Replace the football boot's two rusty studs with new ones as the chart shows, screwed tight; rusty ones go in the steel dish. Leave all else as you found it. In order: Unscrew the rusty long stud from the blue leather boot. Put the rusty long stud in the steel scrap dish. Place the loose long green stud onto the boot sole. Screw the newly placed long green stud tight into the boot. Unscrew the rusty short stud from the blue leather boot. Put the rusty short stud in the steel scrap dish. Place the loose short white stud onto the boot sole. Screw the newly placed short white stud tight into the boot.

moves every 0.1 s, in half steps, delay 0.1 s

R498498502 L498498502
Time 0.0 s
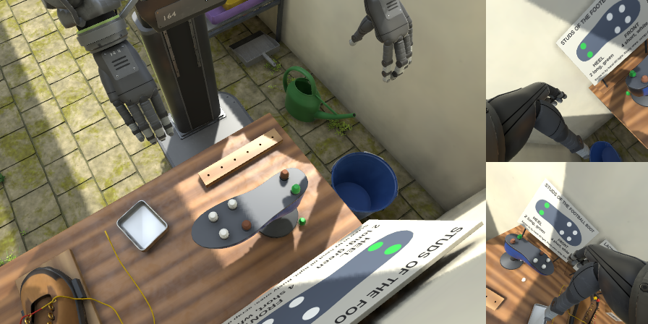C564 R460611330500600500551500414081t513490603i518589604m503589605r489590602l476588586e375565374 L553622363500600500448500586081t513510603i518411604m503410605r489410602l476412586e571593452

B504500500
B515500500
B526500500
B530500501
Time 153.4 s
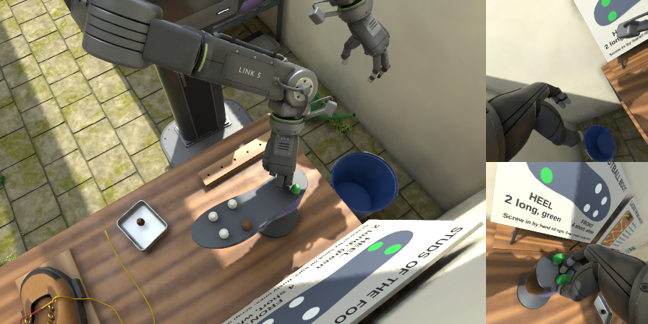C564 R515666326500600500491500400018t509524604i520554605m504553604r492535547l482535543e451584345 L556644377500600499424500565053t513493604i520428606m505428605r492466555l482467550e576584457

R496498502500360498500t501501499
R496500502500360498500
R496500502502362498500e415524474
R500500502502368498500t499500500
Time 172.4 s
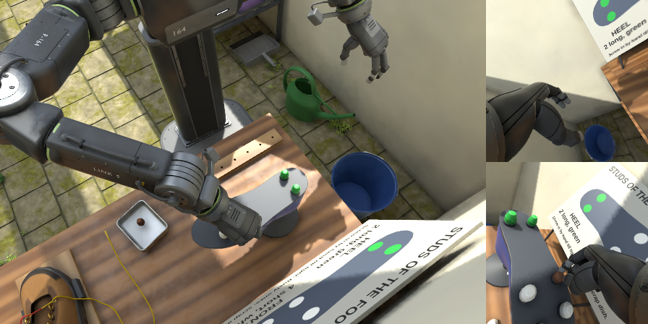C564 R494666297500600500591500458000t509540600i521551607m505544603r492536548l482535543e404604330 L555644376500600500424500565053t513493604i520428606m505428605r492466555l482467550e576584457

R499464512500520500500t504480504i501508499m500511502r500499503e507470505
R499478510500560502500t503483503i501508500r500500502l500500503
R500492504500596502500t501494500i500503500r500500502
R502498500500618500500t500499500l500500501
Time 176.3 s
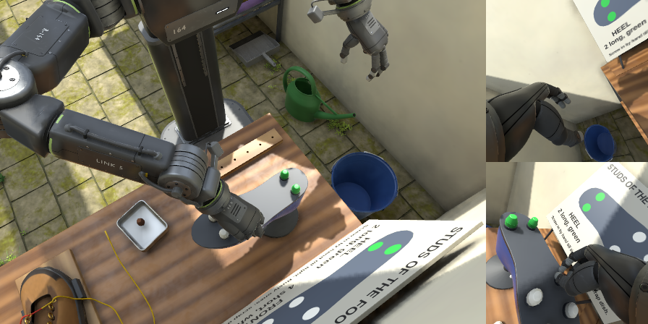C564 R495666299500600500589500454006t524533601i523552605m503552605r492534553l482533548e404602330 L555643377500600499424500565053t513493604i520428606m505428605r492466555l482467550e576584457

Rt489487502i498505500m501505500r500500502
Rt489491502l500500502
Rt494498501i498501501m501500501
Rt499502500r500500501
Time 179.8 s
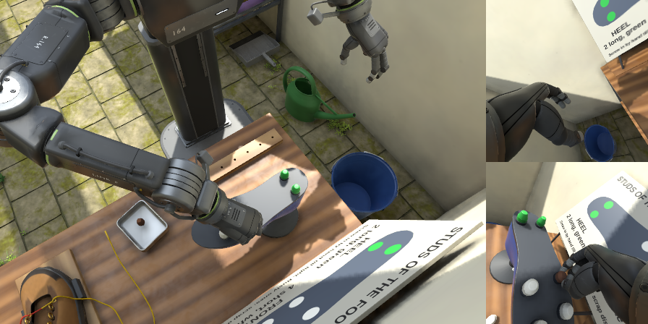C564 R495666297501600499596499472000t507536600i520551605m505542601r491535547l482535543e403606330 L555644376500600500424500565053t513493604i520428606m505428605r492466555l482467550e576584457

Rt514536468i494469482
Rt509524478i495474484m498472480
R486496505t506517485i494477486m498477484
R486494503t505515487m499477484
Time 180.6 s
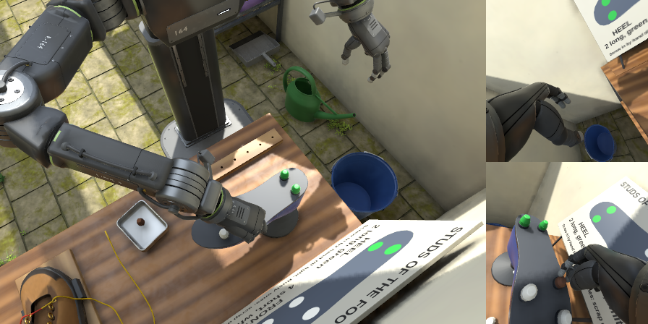C564 R496666298501600500597499475000t514556592i521544604m504545604r492535548l482535544e404607330 L556644376500600500424500565053t513493604i520428606m505428605r492466555l482467550e576584457

R496464502i500521502m501521502
Rt500485501i499508500m500508500r500500502l500500502
R504494500m500501500l500500501
Rr500500502
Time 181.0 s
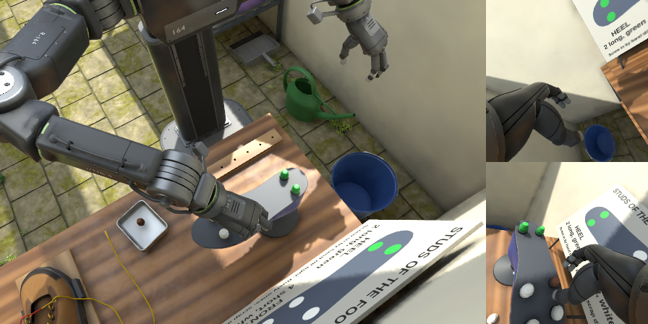C564 R495660299501600500597499475044t512512605i520568605m505569605r492534554l482533549e403605330 L555644376500600500424500565053t513493604i520428606m505428605r492466555l482467550e576584457

Rm500499500
Rm500499500
hold
hold
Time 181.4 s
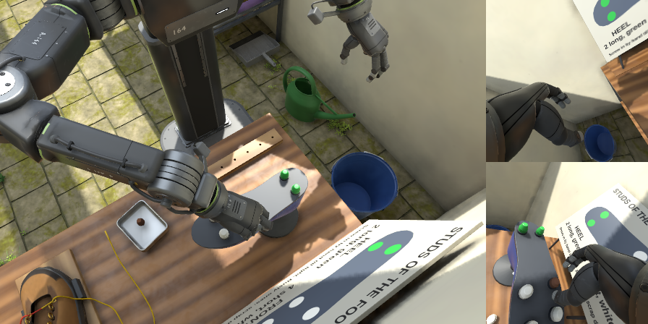C564 R495659299501600500597499475044t512511604i520568605m505568605r492534555l482533550e403605330 L555644377500600500424500565053t513493604i520428606m505428605r492466555l482467550e576584457

Rt500497501i500503501m500496499
Rt500491501i498510501m499485491
Rt500484500i495517499m499474476
Rt500482499i494517498m500474464
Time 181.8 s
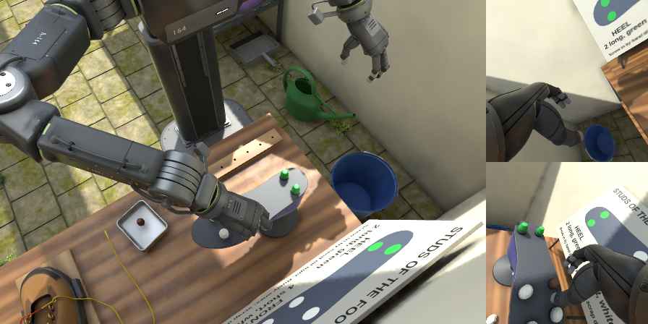C564 R495660299501600500597499475047t512508605i519571606m505562603r492534555l482533550e403605330 L555644376500600500424500565053t513493604i520428606m505428605r492466555l482467550e576584457

Rt500486498i495512498m501485469
Rm501494481
hold
Rm500499497
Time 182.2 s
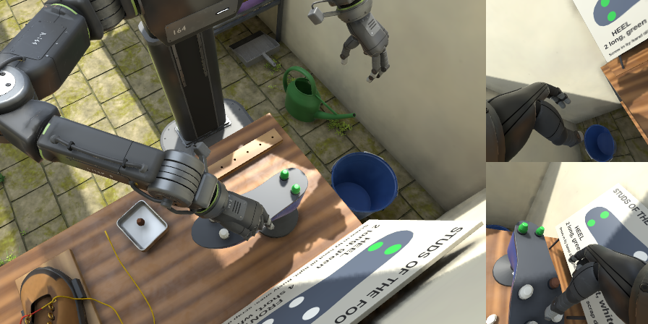C564 R495660299501600500597499475060t512490603i513588604m505537565r492534555l482533550e403605330 L555644377500600500424500565053t513493604i520428606m505428605r492466555l482467550e576584457

R498498502500502500500t501503501i500497501
R498498502500516500500t501508501i500492501
R498500502500530500500t500511501i500488501e505472506
R500500502500538500500t500512501i500490500
R500498502500542500500t500512500
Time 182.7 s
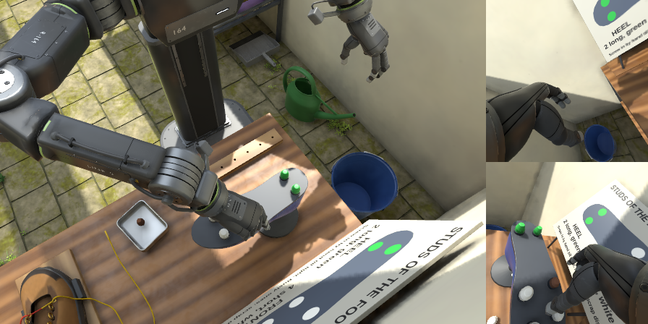C564 R495660299500600500595500467049t513497605i513579607m505536563r492534555l482533550e403603330 L555644376500600500424500565053t513493604i520428606m505428605r492466555l482467550e576584457

R498498502500544500500t500512500i500494499
R498500502500544500500t500511500i500490500
R498500500500544500500t500510500i500489500
R500500502500544500500t500509500i500489500
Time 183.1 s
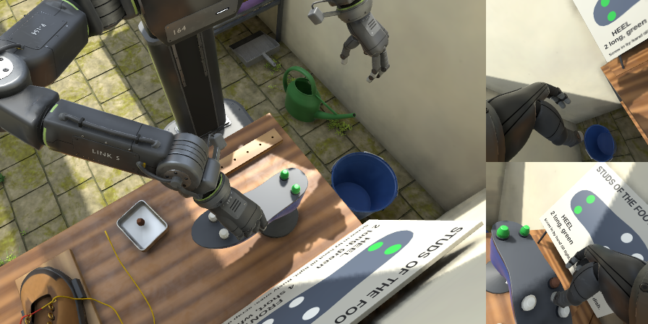C564 R495660299500600500583500445030t513510605i513569606m505536563r492534555l482533550e404598331 L555644377500600500424500565053t513493604i520428606m505428605r492466555l482467550e576584457

R500500502500546500500t500508500i500494500
R500498502498546500500t500502500i500495500e526480504
R498498502498544500500
R498500502500544500500t500507498i501490498m500500499
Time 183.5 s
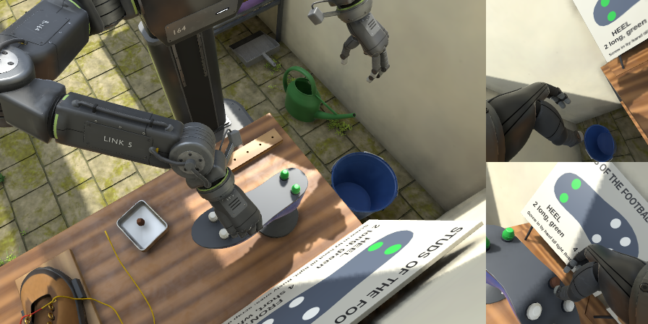C564 R495660299500600501568500427016t513519605i513560606m505536563r492534555l482533550e408595332 L555644377500600500424500565053t513493604i520428606m505428605r492466555l482467550e576584457

R498500502500544500500t500502500i500499500
R500500502500544500500
R500500502500544500500
R498500502500544500500i499502500e540490502
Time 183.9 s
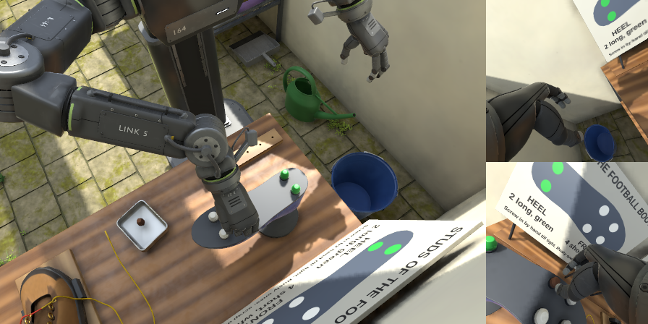C564 R495660299501600500544500410012t513522604i513556605m505536562r492534555l482533550e412593332 L555644377500600500424500565053t513493604i520428606m505428605r492466555l482467550e576584457

R498500502500544500500
R498500502498544502500
R498500502498544502500
R498500502500544500500
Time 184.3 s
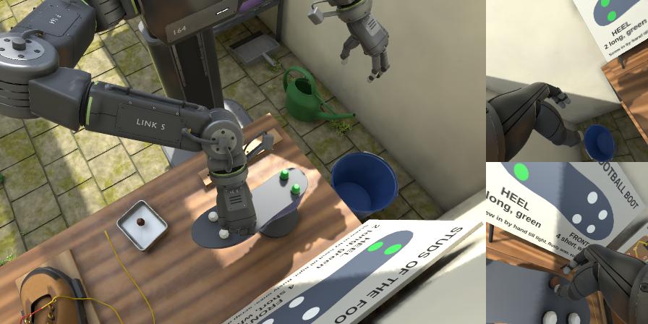C564 R495660299501600500522500402014t513521605i513557605m505536562r492534555l482533550e418592333 L555644377500600500424500565053t513493604i520428606m505428605r492466555l482467550e576584457

R498500502500544500500e543496504
R498502502500542500500e547490508
R498510502500530500500e539490508
R500518502e531494507
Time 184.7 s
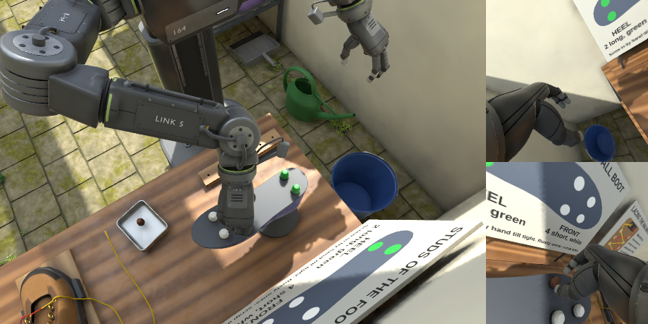C564 R495661299500600500495500400014t513521605i513558605m505536562r492534555l482533550e425591333 L556644377500600500424500565053t513493604i520428606m505428605r492466555l482467550e576584457

R498524502
R498524500
R498520500
R498514500
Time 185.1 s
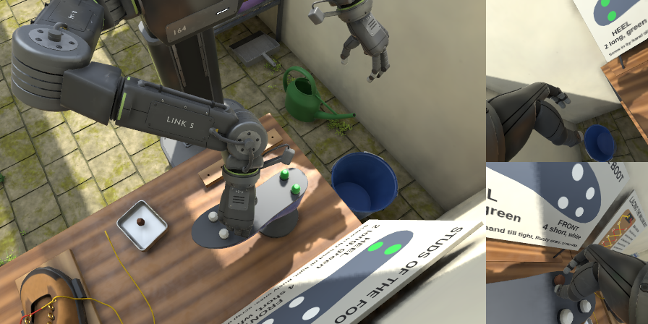C564 R495665299501600500486500401014t513521605i513558605m505536562r492534555l482533550e428590334 L556644377500600500424500565053t513493604i520428606m505428605r492466555l482467550e576584457

hold
R498504502
hold
hold
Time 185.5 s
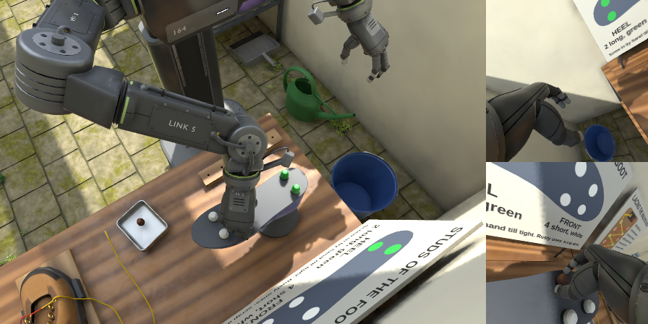C564 R495666299501600500486500401014t513521605i513558605m505536562r492534555l482533550e429591334 L556644377500600500424500565053t513493604i520428606m505428605r492466555l482467550e576584457

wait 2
R496498500t500504500i500497500
Rt500506500i500494500
Rt500506500
Rt500506500i501494500
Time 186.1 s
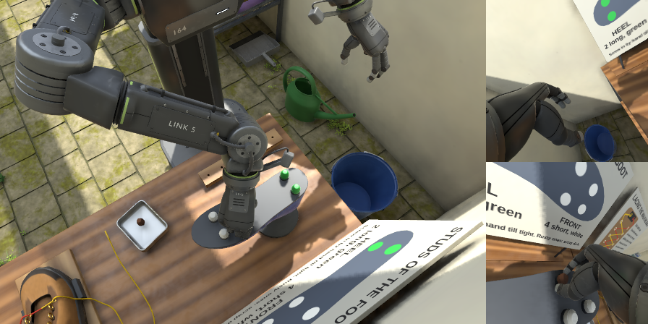C564 R495667299501600500486500401010t513523605i513555606m505536562r492534555l482533550e429592334 L556644377500600500424500565053t513493604i520428606m505428605r492466555l482467550e576584457

Rt500502499i501498499
Rt502522491i504479491m500500499r500500499l500500499
Rt505540477i508463476m500500498r500500498l500500498
Rt508549463i510456462m500500497
Rr500500498l501500498
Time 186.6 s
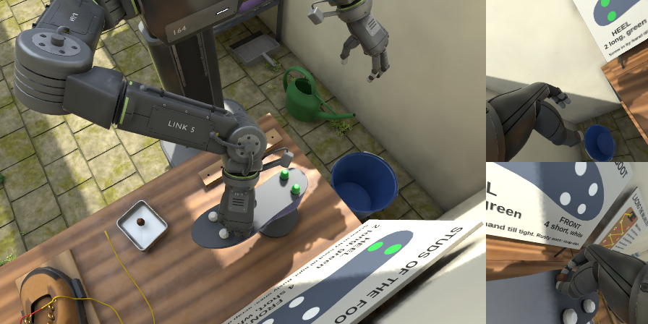C564 R495667299501600500486500401004t513527604i515551605m505536561r492534554l482533549e429592333 L555644377500600500424500565053t513493604i520428606m505428605r492466555l482467550e576584457

Ri511456462m500500497r500500498l501501498
Rt509545465r500500498
Rt509544466m500500497r500500498l500500498
hold
Rm500500497r500500498l500500498
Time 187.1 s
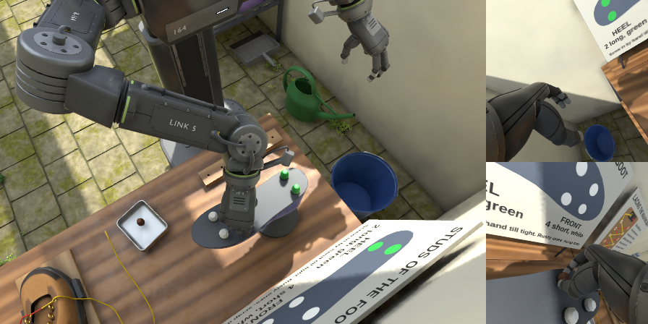C564 R495667299500600500486500401003t512530603i513554604m505536557r492534551l483533546e429592334 L556644377500600499424500565053t513493604i520428606m505428605r492466555l482467550e576584457

hold
hold
R498496496500484500500m500501499r500501498l500501499
R498496496500470500500
R496496496500458500500
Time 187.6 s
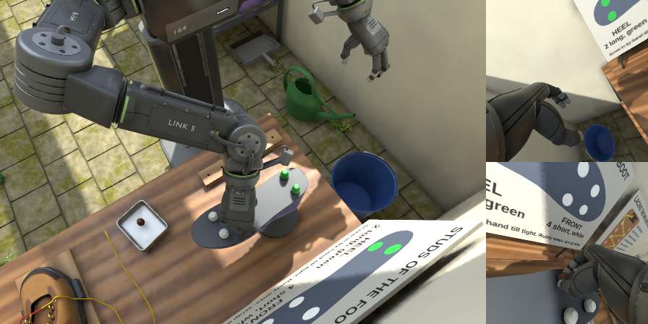C564 R495667299500600500488500401003t512530603i513553604m505536554r492534549l482533544e428592333 L556644377500600499424500565053t513493604i520428606m505428605r492466555l482467550e576584457

R496496496498454500500e455518488
R498496496498452500500
R500496496500454498500t506543467m500501499r499501499l500501499e448536485
R500496496500466498500
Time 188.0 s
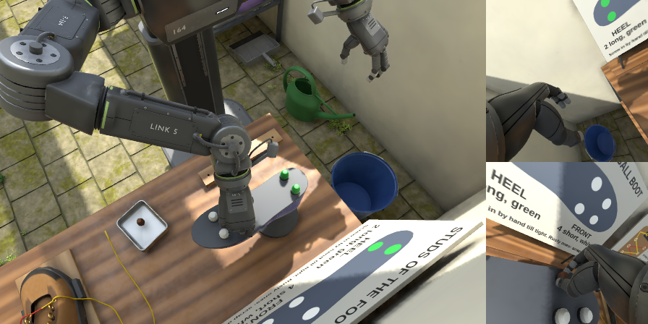C564 R494667299499600500517500401003t517530603i513554604m505537553r492535548l482534544e421593332 L555644377500600499424500565053t513493604i520428606m505428605r492466555l482467550e576584457

hold
hold
hold
Rt500542468i512454462r500501500
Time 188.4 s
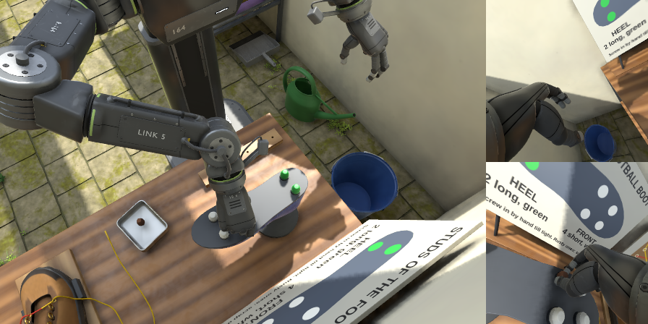C564 R494667299500600500527500404003t520530603i513553604m505538553r491535547l482535543e416597331 L555644377500600500424500565053t513493604i520428606m505428605r492466555l482467550e576584456

hold
Rt498525487i506471486
Rt501500500i500500501r500499500
Rt500499500i500501500r500499500
Ri500503500
Rt500501499i500503499
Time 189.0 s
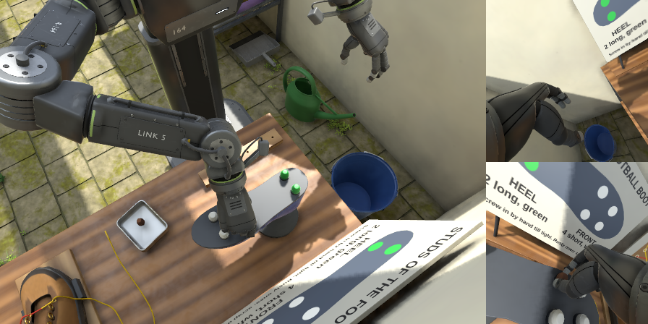C564 R494667299500600500528500404007t520527604i513554605m505538552r491535547l482535543e416597331 L555644376500600500424500565053t513493604i520428606m505428605r492466555l482467550e576584456

Rt500501499i500502500
R496498500i500501500
R494498499i500498500
Ri500496500
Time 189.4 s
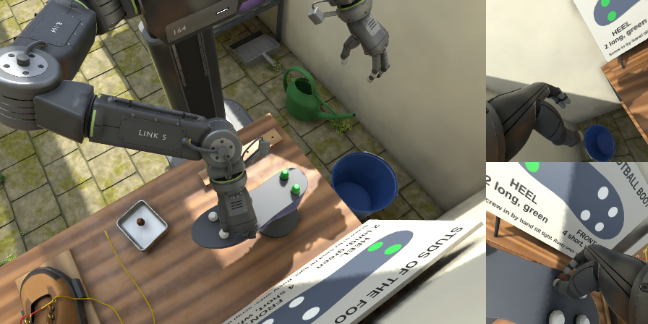C564 R495667299500600500528500404009t520526603i513556604m505538552r491535547l482535543e416597331 L556644377500600500424500565053t513493604i520428606m505428605r492466555l482467550e576584457

Rt500502499
hold
Rt499503499
Rt499504498
Rt499505498
Rt498502498i500502500m500500501r500500501l500500501
Rt494498499i500504500m500499504r500500503l500499503
Rt492497500i500505500m500499503r500499503l500499502
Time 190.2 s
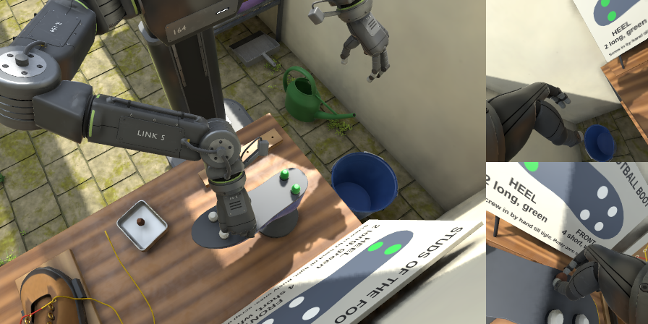C564 R494667298500600500528500404008t521526602i513554605m505538553r491535548l482535543e416597331 L556644377500600500424500565053t513493604i520428606m505428605r492466555l482467550e576584457

Rt491497501m500499506r500499506l501498504
Rt492498501m500500505l500500503
Rt497497502i500501501m500500505
Rt501498502m500500502r500500502l500500501
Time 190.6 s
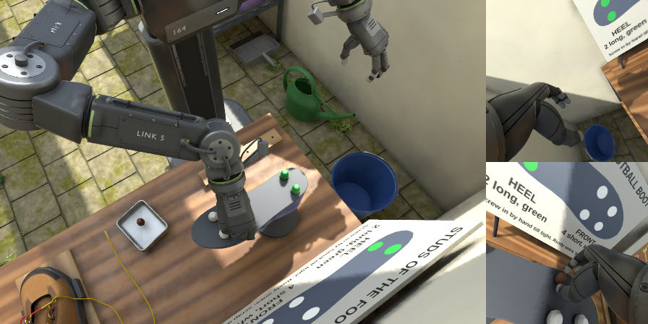C564 R494667298500600500528500404013t511522603i513559605m505537559r492534554l482534548e416597331 L555644376500600500424500565053t513493604i520428606m505428605r492466555l482467550e576584457

Rm500500502l500500501
Rr500500501
Rt501503499i500497499l501499502
Rt501501500i500498500m500500501l501500501
Rt500501500i500498500l501500501
Rl500500501
hold
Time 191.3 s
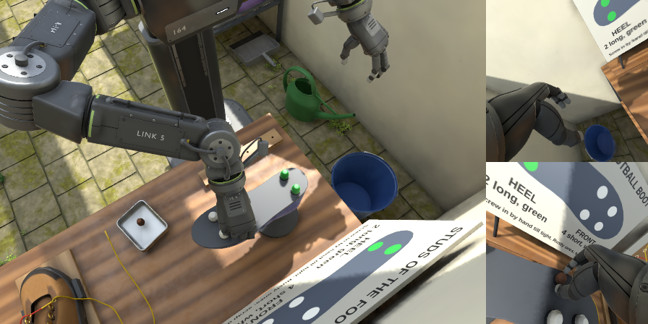C564 R494667298500600500528500404013t513522604i513558605m506537562r492534555l482533550e416597331 L555644377500600500424500565053t513493604i520428606m505428605r492466555l482467550e576584457

Rl500499500
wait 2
Rt500505500i500495500
hold
Rt500505500i500494500
Rt500500499i500494500
R498500500t501510497i502490497
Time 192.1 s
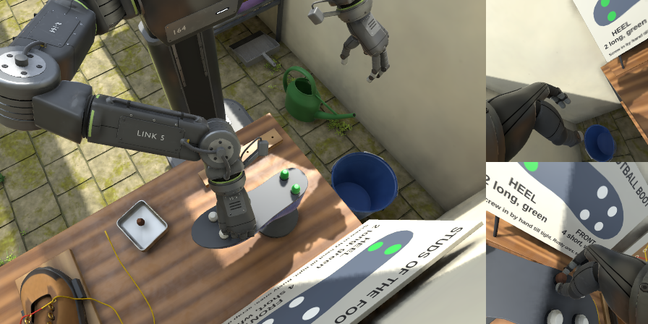C564 R494666298500600500528500404008t512525605i513553606m506537562r492534555l482533550e416597331 L555644377500600500424500565053t513493604i520428606m505428605r492466555l482467550e576584457

Rt504531486i506471485m500500498r500500498l500501498
Rt507546470i510459468m500500497l501500498
Rt509549463i512458462r500500498
Ri511458462m500500497r500500498l501500498
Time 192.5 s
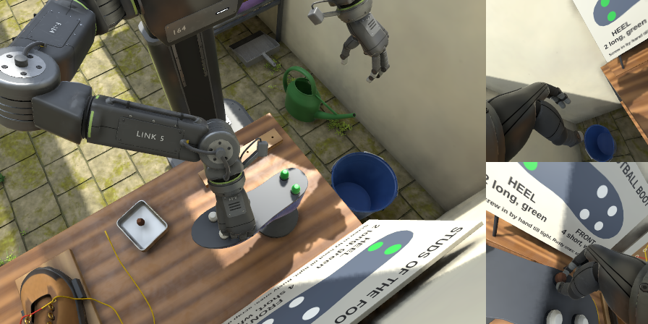C564 R494667298500600500528500404005t513526604i513550605m506537561r492534554l482533549e416597331 L555644376500600500424500565053t513493604i520428606m505428605r492466555l482467550e576584457

Rt511526479i510462466m500500497r500500498
Rt510522482i509465469m500500498r500500498l500500498
Ri509465470m500500498r500500498l500500498
Rt511523481i509464469m500500498r500500498
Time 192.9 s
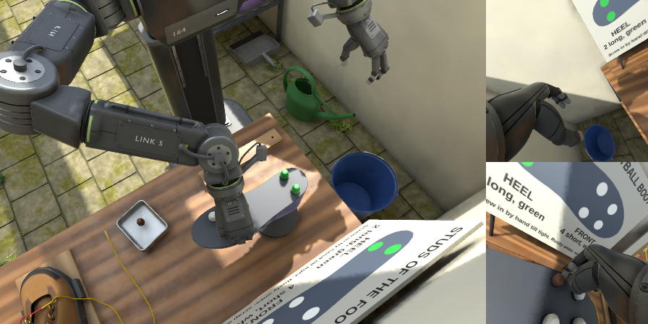C564 R493667296500600500527500404000t508549595i515542601m505539558r492534552l483533547e415597331 L555644376500600500424500565053t513493604i520428606m505428605r492466555l482467550e576584457

Ri509464468m500500498r500500498l500500498
Rr500500498l500501498
Rt511521481m500500498r500501498
hold
Ri509463467l500501499
Rr500501499
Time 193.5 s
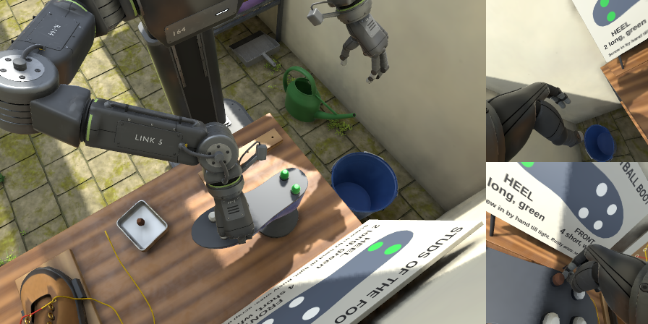C564 R493667297500600500527500404000t508551595i515544602m505541557r492535548l482535543e415597331 L555644376500600500424500565053t513493604i520428606m505428605r492466555l482467550e576584457

hold
hold
Rr499501499
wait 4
R505486514t511520482i509463468m500499499
R505476514t508511491i506471480m500498500r500500501l500500501
R505466514t506489505i501493497m500497503r500498505l501499505
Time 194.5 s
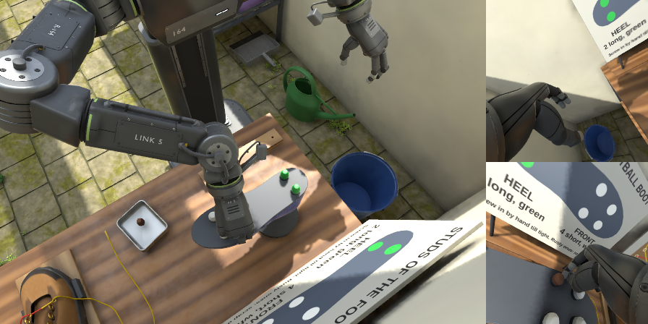C564 R493667297500600500527500404000t508551595i515544602m505541557r491536547l482535543e415597331 L555644376500600500424500565053t513493604i520428606m505428605r492466555l482467550e576584457

R503462514500496500500t504473509i498512503m500496505l500499504
R505470514500486500500t505473509i498516503r500499507l501498506
R505484506500476500500t505478506m500498503
R502496500500478500500i499508501m500499501 L500500498
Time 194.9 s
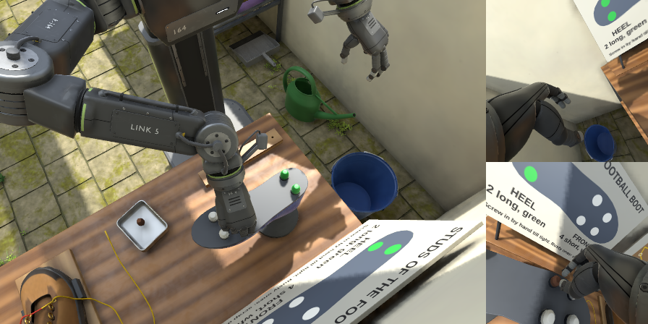C564 R494661299500600500530500405000t510532602i514550604m505537561r491534552l482533547e414595331 L555643377500600499424500565053t513493604i520428606m505428605r492466555l482467550e576584457

R500502498500486500500l500500501
R498508500
R498516504
R498522504
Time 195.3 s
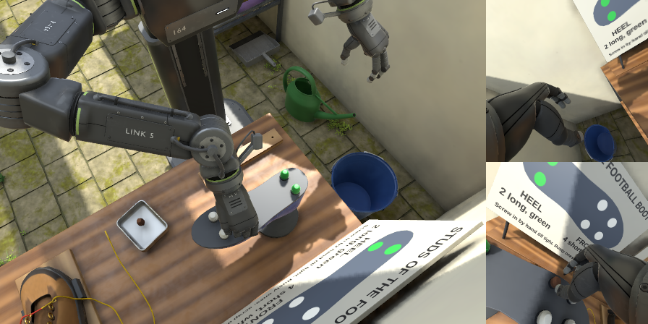C564 R495662298500600500540500408014t513521604i513558605m505537562r491534555l482533550e413596331 L556644376500600500424500565053t513493604i520428606m505428605r492466555l482467550e576584457

R498524502
R500520500
R498514500
R498508502
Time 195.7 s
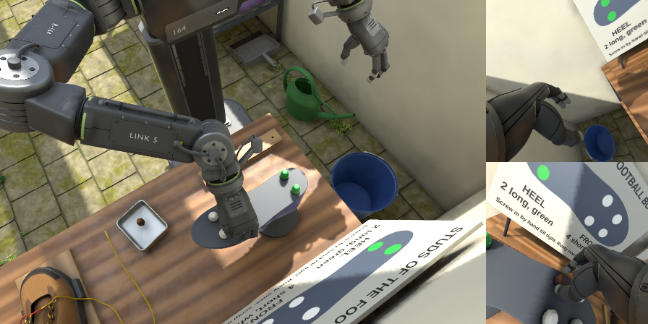C564 R495666298500600500539500408014t512521604i513558605m505537562r491534555l482533550e413598330 L556644376500600500424500565053t513493604i520428606m505428605r492466555l482467550e576584457

R498502502
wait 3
Rt500502500i500498500
Rt500504500i500496500
Ri500496500
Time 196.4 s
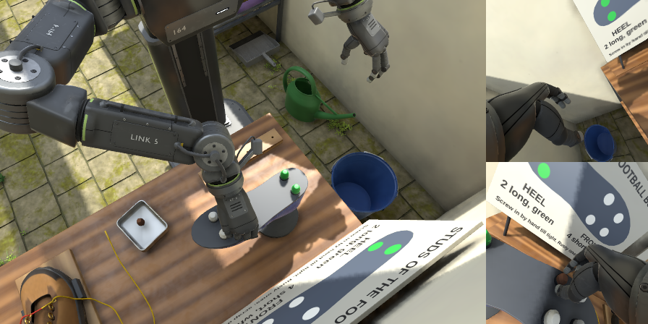C564 R495667298500600500539500408013t513522604i513557605m505537562r491534555l482533550e413598330 L556644376500600500424500565053t513493604i520428606m505428605r492466555l482467550e576584457

Rt500504500i500495500
Rt500499500i500495500
Rt500498500i500495500
Rt501509498i501491497
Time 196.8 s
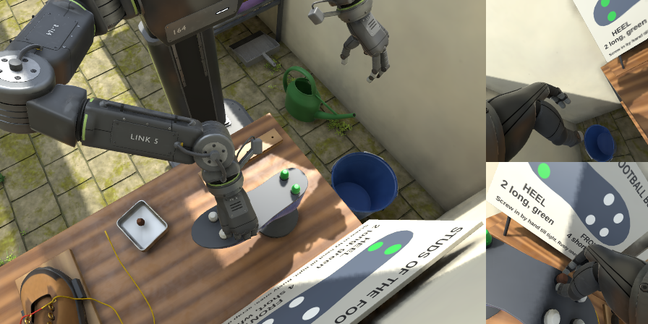C564 R495667298500600500539500408009t513523604i513553606m505536562r491534555l482533550e413598330 L556644377500600500424500565053t513493604i520428606m505428605r492466555l482467550e576584457

Rt503530488i505472486m500500498r500500498l500500498
Rt507545472i510460469m500500497l501500498
Rt508547465i511458462r500500498
Rt508547465i511457461m500500497r500500498l501501498
